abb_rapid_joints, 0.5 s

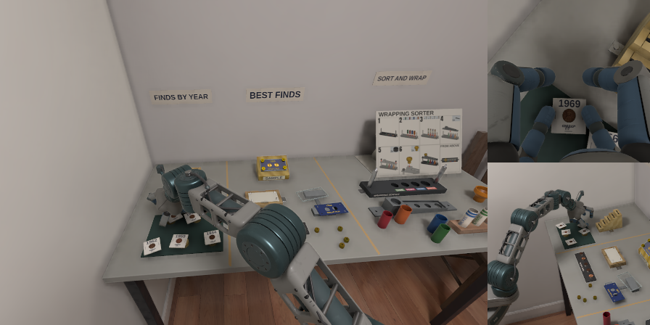R joints -23 -54 45 57 8 42 138, 396 693 848, 24 55 -80, 42 -80 -43, 55, tips 0 -36 157, 36 0 157, 0 38 157, -40 0 158. Torso joints 406. Base. Camera 19 203 1398, 75 38 -55, 45 -89 0
MoveAbsJ [-23.3,-53.7,44.8,56.8,8.1,41.6,138.0], vmax, fine, tool0;
g_MoveTo 55.1;
Set_thumb [0.0,-36.1,157.3];
Set_index [36.3,0.0,157.1];
Set_middle [0.0,38.0,157.3];
Set_ring [-40.2,0.0,157.8];
Set_torso [406.1];
Set_base [0.0,0.0,0.0];

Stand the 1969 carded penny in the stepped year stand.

MoveAbsJ [-21.1,-58.7,41.0,60.7,14.4,36.0,137.1], vmax, fine, tool0;
g_MoveTo 45.6;
Set_thumb [0.0,-36.0,157.4];
Set_index [35.7,0.0,157.9];
Set_middle [0.0,35.4,157.7];
Set_ring [-35.5,0.0,157.8];
